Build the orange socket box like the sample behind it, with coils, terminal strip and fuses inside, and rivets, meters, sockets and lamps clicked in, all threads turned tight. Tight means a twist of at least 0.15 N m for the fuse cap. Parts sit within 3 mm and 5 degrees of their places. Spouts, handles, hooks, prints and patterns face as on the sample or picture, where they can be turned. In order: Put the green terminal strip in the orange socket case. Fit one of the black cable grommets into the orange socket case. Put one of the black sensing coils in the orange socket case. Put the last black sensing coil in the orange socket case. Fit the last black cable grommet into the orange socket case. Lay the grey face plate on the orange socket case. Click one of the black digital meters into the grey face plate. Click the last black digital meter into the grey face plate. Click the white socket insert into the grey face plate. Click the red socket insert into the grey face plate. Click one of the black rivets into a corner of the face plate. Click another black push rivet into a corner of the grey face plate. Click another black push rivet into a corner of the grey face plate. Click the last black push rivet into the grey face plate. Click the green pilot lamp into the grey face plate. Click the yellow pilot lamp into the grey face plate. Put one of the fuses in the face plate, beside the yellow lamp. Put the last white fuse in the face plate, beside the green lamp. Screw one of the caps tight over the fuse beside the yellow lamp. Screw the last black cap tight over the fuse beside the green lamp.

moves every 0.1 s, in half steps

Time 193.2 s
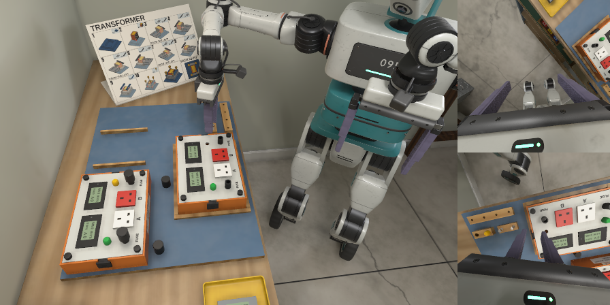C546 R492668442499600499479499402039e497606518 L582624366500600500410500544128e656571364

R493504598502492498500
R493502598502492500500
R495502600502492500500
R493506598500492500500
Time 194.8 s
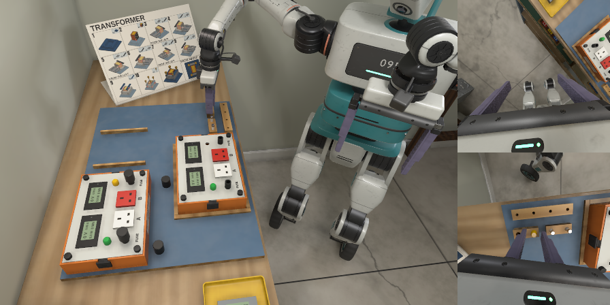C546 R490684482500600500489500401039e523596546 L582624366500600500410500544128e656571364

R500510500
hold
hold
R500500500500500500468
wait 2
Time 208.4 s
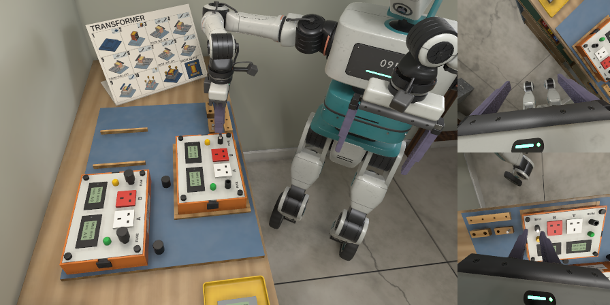C546 R499662436500600500489500401032e493610508 L582624366500600500410500544128e656571364

R480488577
R480532583
R480556577
R481564567
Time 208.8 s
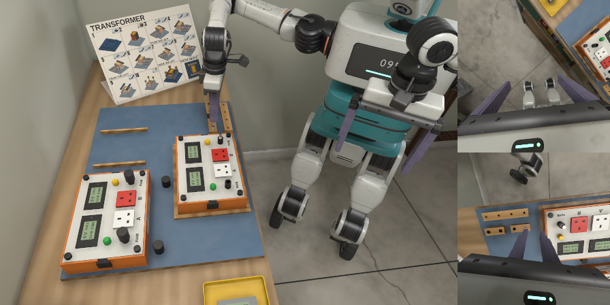C546 R494670453500600500489500401032e503601526 L582624367500600500410500544128e656571364

R487560545
R494548524
R497526510
hold
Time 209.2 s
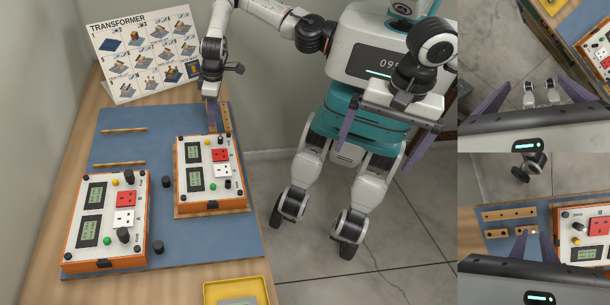C546 R493678458500600500490500401032e507597531 L582624366500600500410500544128e656571364

R500500500
hold
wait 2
R502518500
R504532500
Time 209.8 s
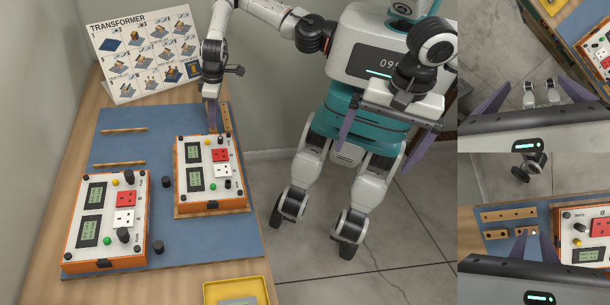C546 R493681458500600500489500401032e507597531 L583624366500600500410500544128e656571364

R502532500
R502524502
hold
R500502500
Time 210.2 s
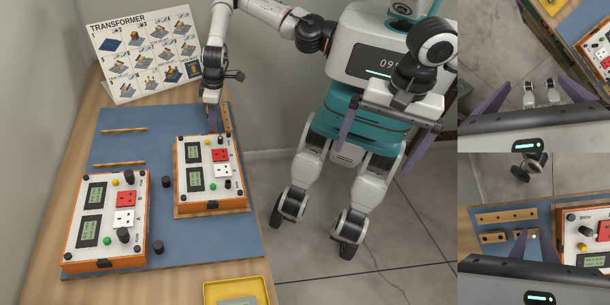C546 R494685458500600500489500401032e506597530 L582624366500600500410500544128e656571364

hold
R500500500500500500468
hold
hold
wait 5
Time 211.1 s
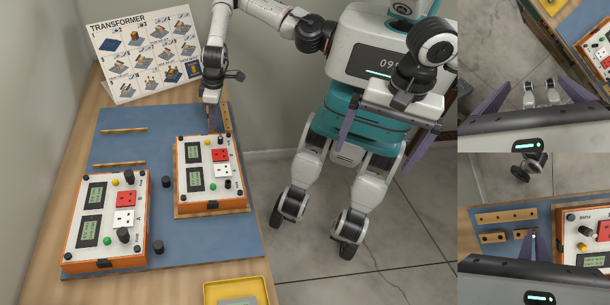C546 R494685458500600500489500401008e506597530 L582624366500600500410500544128e656571364

hold
hold
R500472500e504506504
R500442496
R504426476
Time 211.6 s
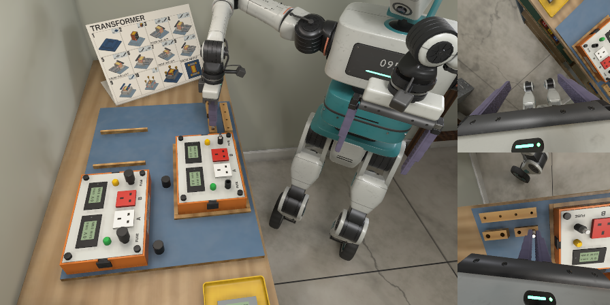C546 R494678458500600500489500401008e507598531 L582624366500600500410500544128e656571364

R507424454
R511430435
R516438419
R519452409
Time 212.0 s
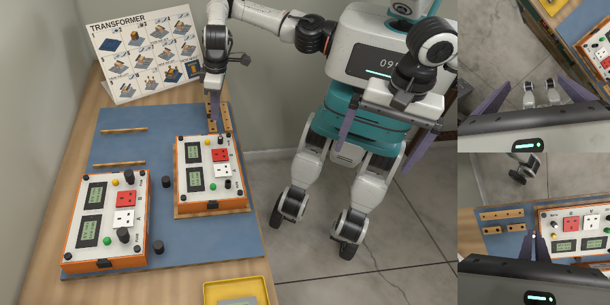C546 R496663445500600500489500401008e498605519 L582624367500600500410500544128e656571364

R517466403
R518480399
R518488397500500500500e477534380
R520492397e486512387
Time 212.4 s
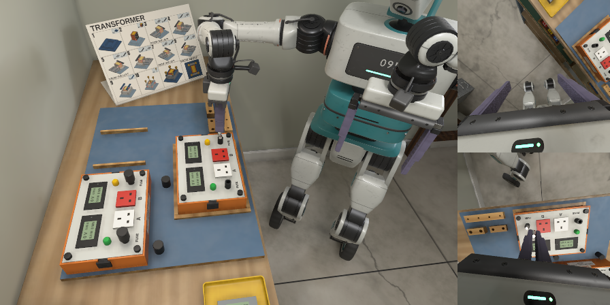C546 R500657422500600501489501401008e490615492 L582624366500600500410500544128e656571364

R520492397e496494393
R520490395e503480400
R520494397e507462412
R517512405e512470423
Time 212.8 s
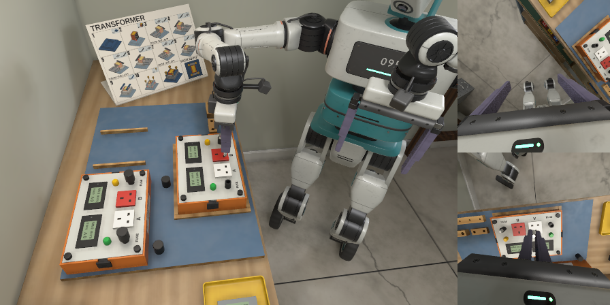C546 R505655399500600501489501401008e491610469 L583624366500600500410500544128e656571364

R512526419
R508538446
R504546474
R501534492
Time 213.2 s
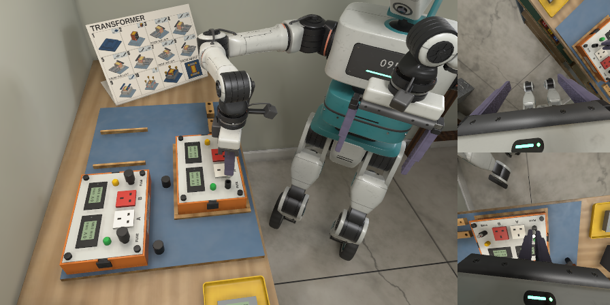C546 R507662387500600501489501401008e493611459 L582624366500600500410500544128e656571364

R500518500
hold
hold
hold
R498502500
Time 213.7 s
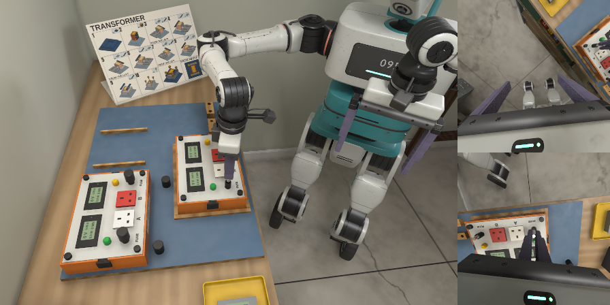C546 R507665387500600500489500401008e493612459 L582624366500600500410500544128e656571364

R498504500
R498506500
R500510500
R500512500
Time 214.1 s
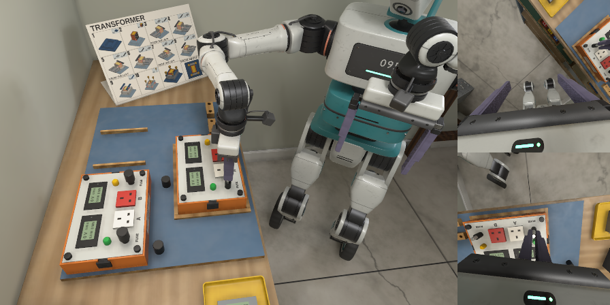C546 R507667387500600500489500401008e493613459 L582624366500600500410500544128e656571364

R500512500
R500510500
R500510500
R500510500
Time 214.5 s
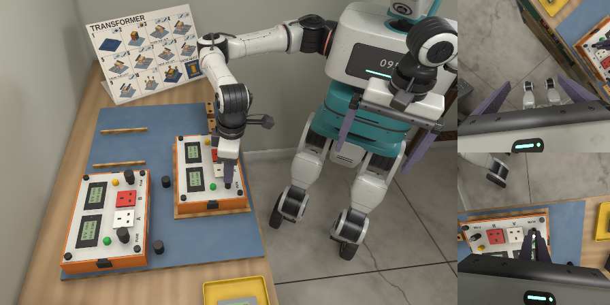C546 R507669387500600500489500401008e493614459 L582624366500600500410500544128e656571364

R500512500
R500512500
R500510500
R500508500
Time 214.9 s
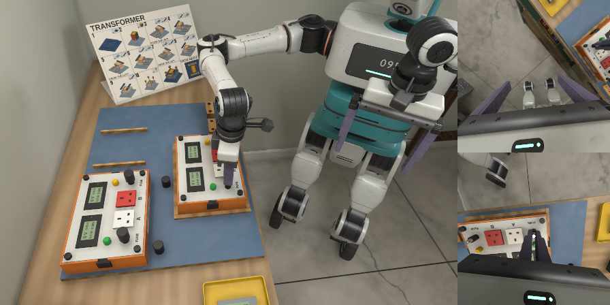C546 R507671387500600500489500401008e493615460 L582624366500600500410500544128e656571364

hold
hold
R500504500500500500512
hold
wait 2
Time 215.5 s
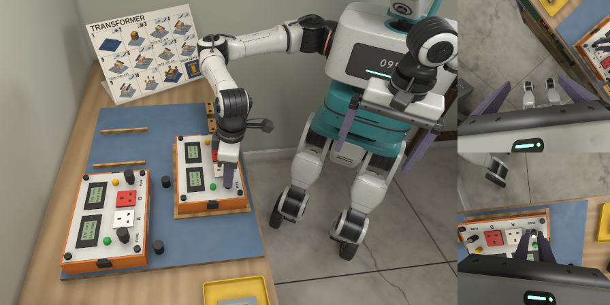C546 R507672387500600500489500401020e493615460 L582624366500600500410500544128e656571364

hold
hold
hold
R498478500
R494456502500498500528
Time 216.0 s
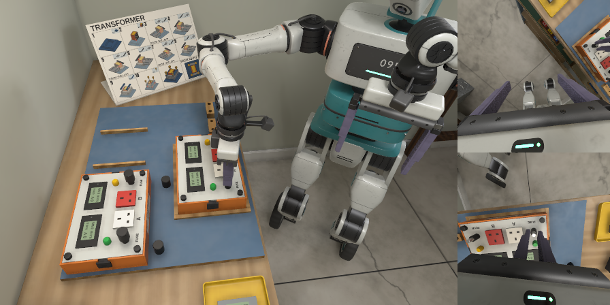C546 R506668387500600500490500401020e493614460 L582624366500600500410500544128e656571364

R473444506500490500500
R447448512500482500500
R426478519500476500500
R414510520500472500500
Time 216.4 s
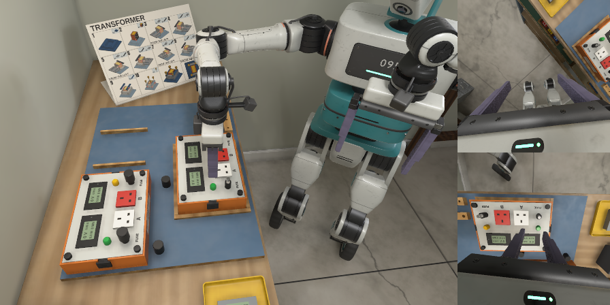C546 R494661390500600500505500400048e492610462 L583624367500600500410500544128e656571364

R408530521500472500500
R410536521500472500500
R410538521500470502500
R412538519500470502500
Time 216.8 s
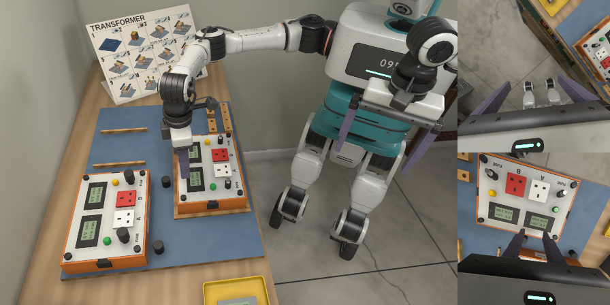C546 R473669394501600500527500404048e491612466 L582624366500600500410500544128e656571364

R420540518500474502500
R431544517500478502500
R455544511500484502500
R478540504500492502500
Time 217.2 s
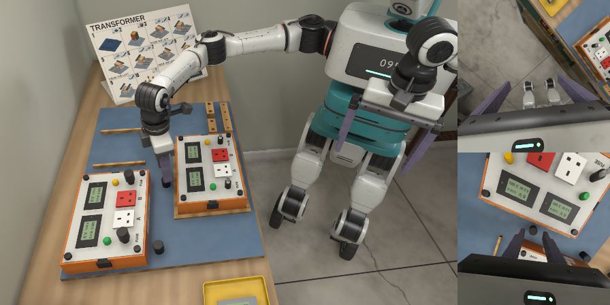C546 R461678397501600500540500408048e491615466 L582624366500600500410500544128e656571364

R492524499
hold
hold
hold
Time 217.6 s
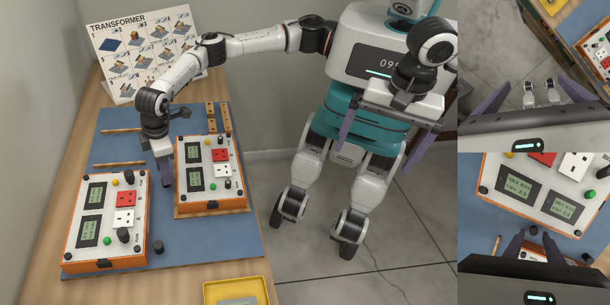C546 R460680397500600500541500409048e492616465 L583624366500600500410500544128e656571364

R502520500
R502538502
R502538502
R500526500
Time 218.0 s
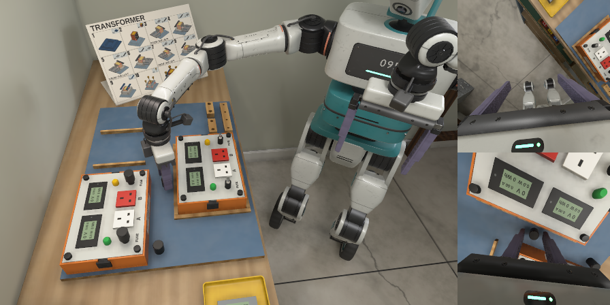C546 R460687397500600500541500409048e492618466 L582624366500600500410500544128e656571364

R500514500
hold
hold
R500498498500500500465
hold
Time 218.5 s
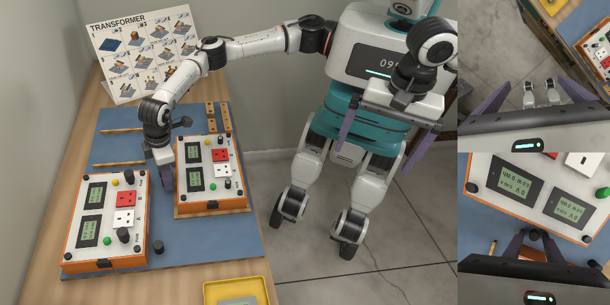C546 R460688397500600500541500409048e492619466 L582624366500600500410500544128e656571364

R500500500
hold
hold
hold
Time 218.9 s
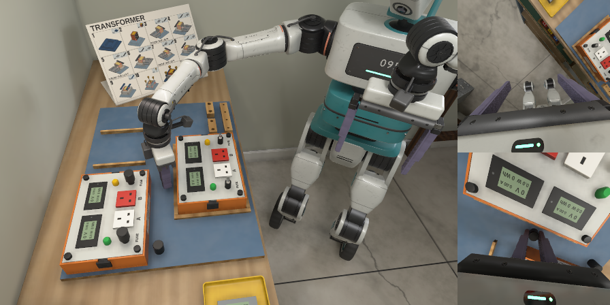C546 R460688397500600500541500409025e492619466 L582624366500600500410500544128e656571364

hold
hold
R500472500
R502442500
R510422507500496500500
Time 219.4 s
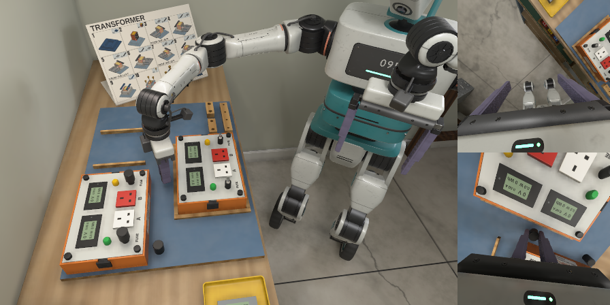C546 R461680398500600500541500409025e491616466 L582624366500600500410500544128e656571364

R521418518500492500500
R540432533500486500500
R559450549500478498500
R566460557502474498500
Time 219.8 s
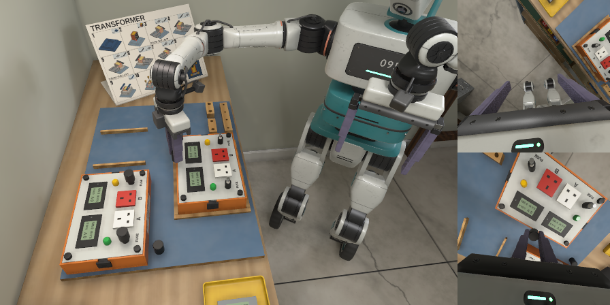C546 R471666406499600499553500415025e490612476 L582624366500600500410500544128e656571364

R568462557502474498500
R570462557500474496500
R570464557500474496500
R570466559502474498500
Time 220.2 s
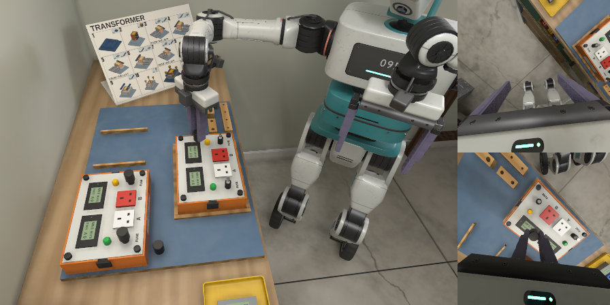C546 R486657419499600499569500427025e490610491 L582624367500600500410500544128e656571364

R570472557502474498500
R564498553502476496500
R555526546502480496500
R536542531500486498500
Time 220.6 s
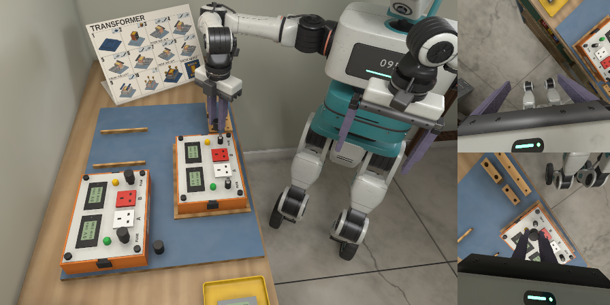C546 R498659430499600500580501440025e492609502 L582624367500600500410500544128e656571364

R519540513
R508528505
R500516500
hold
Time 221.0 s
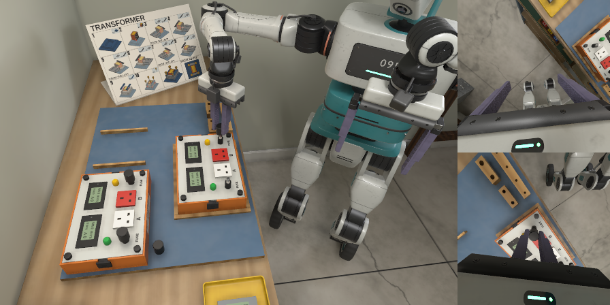C546 R500664431500600500581500441025e492609505 L582624366500600500410500544128e656571364

R500500500
hold
hold
R500514500
